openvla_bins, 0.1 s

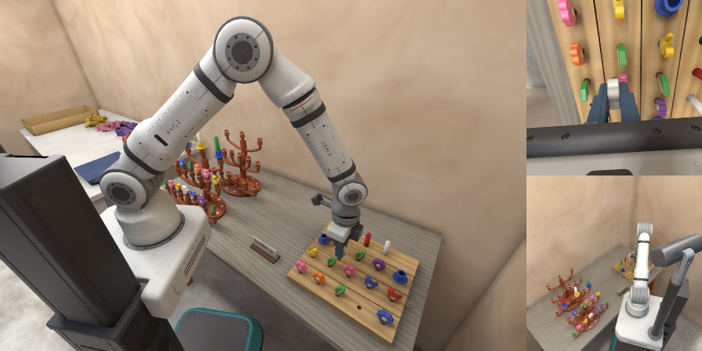R 224 217 675, 9 85 52, 64 -45 62, 12. Base. Camera 667, -8 -85 -53

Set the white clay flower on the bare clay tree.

117 119 141 128 128 128 0 128 128 128
